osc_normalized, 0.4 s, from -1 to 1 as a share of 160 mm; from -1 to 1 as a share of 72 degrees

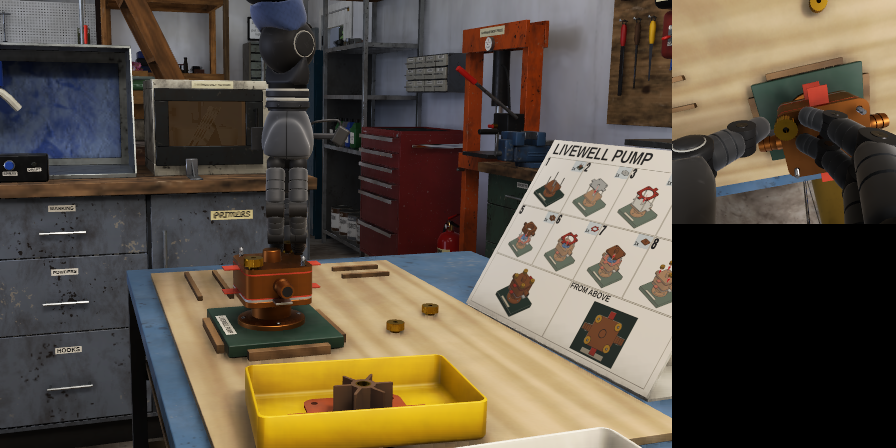R 608 58 136, 0 0 -100, -45 -89 0, 27, tips 0 -26 177, 15 24 178, -15 24 178. Base. Camera 152 -927 331, 47 87 -16, 88 -47 1

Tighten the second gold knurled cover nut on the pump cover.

[-0.010, 0.004, 0.000, -0.002, 0.002, 0.600, 0.63, 0.000, 0.000, 0.000, 0.000, 0.000, 0.000, 0.000, 0.000, 0.000, 0.000, 0.000, 0.000]
